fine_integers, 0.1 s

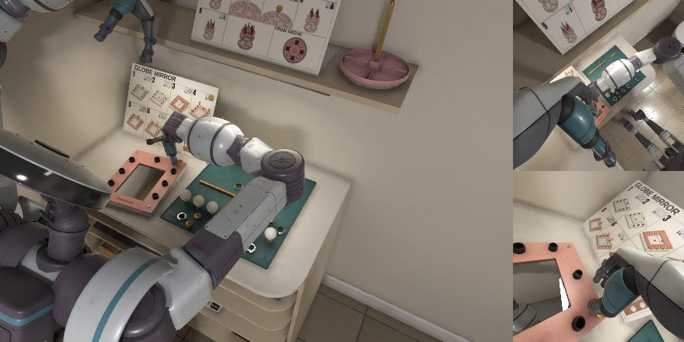R 737 208 51, 0 0 -100, 69 72 0, 38, tips 24 28 154, 34 86 154, 9 86 155. L 574 154 588, -67 0 -74, -71 27 65, 119, tips 21 14 152, 30 -130 154, 6 -130 154. Base. Camera -89 -512 1017, 65 28 -70, 42 -91 3
73662,20806,5104,-11723,-29117,9,3783,2388,2788,15366,3387,8612,15410,900,8611,15470,57372,15366,58783,15024,-19828,-5800,11900,2140,1357,15192,2991,-12964,15358,579,-13015,15447,0,0,0

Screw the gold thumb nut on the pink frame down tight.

75147,20788,5161,-11710,-29168,-35,3220,2065,3290,15291,3385,8620,15408,897,8620,15476,57475,15374,58721,15019,-19817,-5797,11900,2141,1352,15194,2991,-12961,15359,579,-13013,15448,10,8,-4
